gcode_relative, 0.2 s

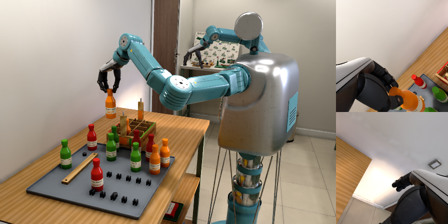R 493 -244 323, 0 0 -100, 100 0 0, 96, tips 15 -12 123, 21 106 124, 4 106 125. L 474 487 325, -1 0 -100, -98 -19 1, 17, tips 15 -31 124, 21 -63 125, 4 -63 126. Base. Camera -379 1369 664, 51 -79 -33, -83 -55 4

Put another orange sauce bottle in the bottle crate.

T2 G91 G1 X14.2 Y-44.4 Z6.6 A0.0 B0.0 C0.0 S1.6
